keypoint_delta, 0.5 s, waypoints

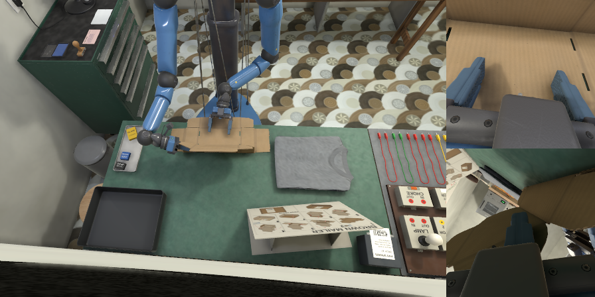R -201 991 492, 92 38 -9, -21 67 71, 0. L -82 1067 630, -16 44 -88, -98 0 18, 94. Base. Camera 1088, -5 90 44, 100 6 0

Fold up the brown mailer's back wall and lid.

R528511539478550527472542531 L504509499502511504503512506 B500501501
